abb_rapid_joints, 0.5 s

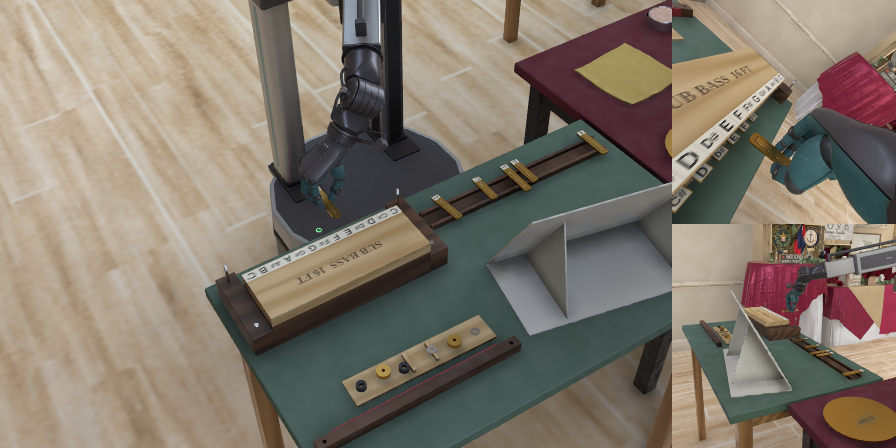R joints 31 77 118 -35 -61 71, 566 -406 105, -1 1 -100, 2 -100 -1, 13, tips 15 33 122, 23 62 123, 6 61 123, -8 29 65, -17 31 56. Torso joints 696. Base. Camera 1743 -938 1334, -64 30 -71, 48 87 -7
MoveAbsJ [30.7,76.5,117.9,-35.5,-60.7,71.2], vmax, fine, tool0;
g_MoveTo 13.3;
Set_thumb [15.3,33.1,121.8];
Set_index [23.3,61.7,122.5];
Set_middle [6.3,61.1,123.0];
Set_ring [-7.9,28.6,64.9];
Set_little [-16.6,31.2,56.5];
Set_torso [696.0];
Set_base [0.0,0.0,0.0];

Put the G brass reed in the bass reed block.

MoveAbsJ [36.6,75.4,161.0,-35.0,-56.9,67.5], vmax, fine, tool0;
g_MoveTo 0.6;
Set_thumb [16.4,48.3,116.8];
Set_index [22.2,53.9,120.9];
Set_middle [5.9,53.1,119.9];
Set_ring [-8.0,28.7,63.3];
Set_little [-16.2,31.2,57.2];
